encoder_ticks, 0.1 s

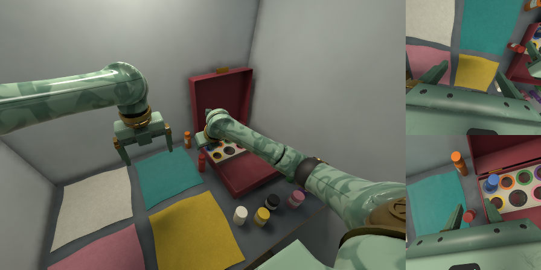R joints 42 36 -38 104 66 -103 70, 555 -244 133, 48 2 -88, 1 -100 -1, 49. L joints 106 5 -98 80 133 -102 106, 474 -27 265, 0 0 -100, 0 -100 0, 110. Torso joints 360. Camera 134 -36 607, 68 -32 -66, -43 -90 0
2522,2462,1616,3226,2798,874,2849,49,3255,2107,932,2960,3563,884,3249,110,360

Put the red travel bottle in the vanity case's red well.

2500,2450,1598,3273,2765,855,2904,52,3255,2107,932,2960,3562,884,3249,110,360
